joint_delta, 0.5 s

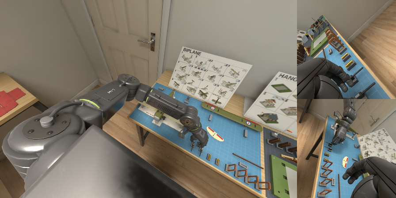R joints 72 114 -81 113 129 -66 -72, 301 -450 1045, 0 0 -100, 50 87 0, 50, tips 13 8 104, 20 70 105, 5 70 105, -8 34 55, -18 33 50. L joints 65 20 -98 99 69 -42 -9, 382 -88 849, -1 1 -100, -1 100 1, 18, tips 13 -24 105, 20 -54 105, 5 -54 105, -8 -34 56, -18 -33 50. Torso joints 773. Base. Head 32 53. Camera 116 37 1436, 52 32 -79, 52 -85 0

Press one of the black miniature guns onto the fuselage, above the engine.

R500500500500500500500501t500500500i500500500m500500500r500500499l500500500 L477491491467493521479500t500500500i500500500m500500500r500500500l500500500 B500500500
